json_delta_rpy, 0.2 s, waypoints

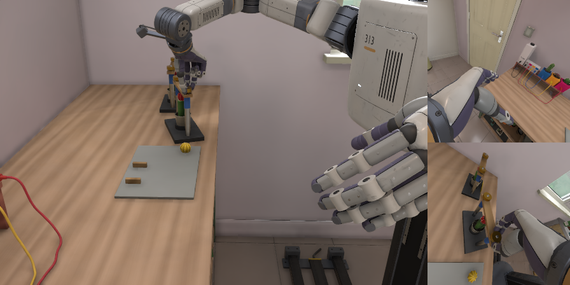R 446 -439 169, 0 -1 -100, -57 -82 1, 25, tips 13 26 124, 24 65 125, 6 66 124, -10 41 61, -22 40 55. L 432 368 325, 53 -58 -62, -73 -68 1, 96, tips 15 12 123, 21 -106 124, 4 -106 125, -13 -107 122, -28 -104 102. Base. Camera 650 683 513, -22 -88 -42, -97 25 0

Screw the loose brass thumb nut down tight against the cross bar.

{"right": {"position": {"x": -0.7, "y": -0.5, "z": 0.0}, "rotation": {"roll": 0.7, "pitch": -0.2, "yaw": 21.0}, "grip": 0.32, "thumb": {"thumb_x": 0.0, "thumb_y": -3.0, "thumb_z": 0.0}, "index": {"index_x": 0.0, "index_y": 4.0, "index_z": 0.0}, "middle": {"middle_x": 0.0, "middle_y": 4.0, "middle_z": 0.0}, "ring": {"ring_x": -0.1, "ring_y": 0.2, "ring_z": 0.0}, "little": {"little_x": 0.2, "little_y": 0.0, "little_z": -0.1}}, "left": {"position": {"x": -0.4, "y": -0.5, "z": 0.4}}, "base": {"forward": 0.0, "left": -0.1, "turn_left": 0.0}}
